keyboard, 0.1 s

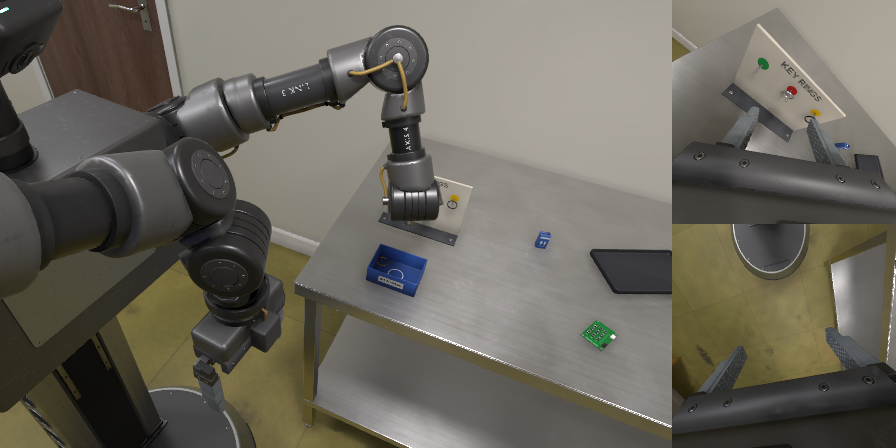R -84 533 321, 0 100 0, 48 0 88, 110. L 237 673 849, 33 58 75, 91 -40 -9, 68. Base. Camera 827, 4 67 74, 100 -6 0

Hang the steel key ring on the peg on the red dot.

L> a2 r7 s5 z33
